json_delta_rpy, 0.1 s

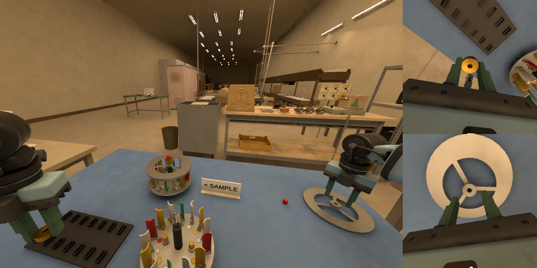R 573 -505 52, 0 2 -100, -87 -49 -1, 46. L 430 308 152, -1 0 -100, 25 -97 0, 31. Base. Camera 228 -4 434, 94 -4 -35, -5 -100 0

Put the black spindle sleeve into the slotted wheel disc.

{"right": {"position": {"x": 1.8, "y": -3.2, "z": -6.3}, "rotation": {"roll": -0.5, "pitch": 0.1, "yaw": -0.5}}, "left": {"grip": 0.00}}
